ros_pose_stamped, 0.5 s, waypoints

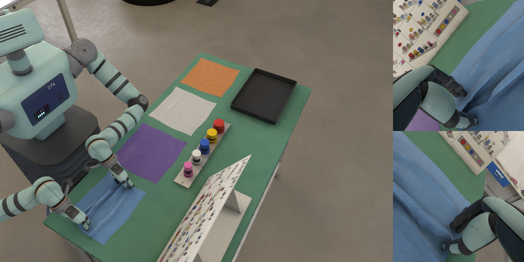R 396 -236 13, 2 0 -100, 100 -6 1, 21, tips 12 15 105, 17 48 105, 3 49 105. L 417 -35 13, 3 0 -100, -100 5 -3, 36, tips 13 -7 104, 18 -50 106, 4 -61 105. Base. Camera 996 -443 1103, -33 56 -76, 86 50 0
right_pose: {position: {x: 0.3957, y: -0.2357, z: 0.0132}, orientation: {x: 0.727, y: 0.687, z: 0.006, w: 0.004}}
right_gripper: {position: 0.0209}
right_thumb: {thumb_x: 0.0121, thumb_y: 0.0147, thumb_z: 0.1050}
right_index: {index_x: 0.0172, index_y: 0.0478, index_z: 0.1055}
right_middle: {middle_x: 0.0034, middle_y: 0.0486, middle_z: 0.1052}
left_pose: {position: {x: 0.4170, y: -0.0351, z: 0.0128}, orientation: {x: -0.687, y: 0.726, z: -0.010, w: 0.008}}
left_gripper: {position: 0.0360}
left_thumb: {thumb_x: 0.0126, thumb_y: -0.0069, thumb_z: 0.1040}
left_index: {index_x: 0.0178, index_y: -0.0498, index_z: 0.1061}
left_middle: {middle_x: 0.0036, middle_y: -0.0611, middle_z: 0.1051}
base: {forward: 0.0000, left: 0.0000, turn_left: 0.000}

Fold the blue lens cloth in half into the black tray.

right_pose: {position: {x: 0.3966, y: -0.2360, z: 0.0120}, orientation: {x: 0.727, y: 0.687, z: 0.007, w: 0.005}}
right_gripper: {position: 0.0097}
right_thumb: {thumb_x: 0.0131, thumb_y: 0.0164, thumb_z: 0.1049}
right_index: {index_x: 0.0178, index_y: 0.0391, index_z: 0.1046}
right_middle: {middle_x: 0.0034, middle_y: 0.0393, middle_z: 0.1053}
left_pose: {position: {x: 0.4165, y: -0.0352, z: 0.0109}, orientation: {x: -0.687, y: 0.726, z: -0.008, w: 0.007}}
left_gripper: {position: 0.0150}
left_thumb: {thumb_x: 0.0136, thumb_y: -0.0214, thumb_z: 0.1030}
left_index: {index_x: 0.0170, index_y: -0.0394, index_z: 0.1031}
left_middle: {middle_x: 0.0036, middle_y: -0.0570, middle_z: 0.1040}
base: {forward: 0.0001, left: -0.0001, turn_left: 0.000}
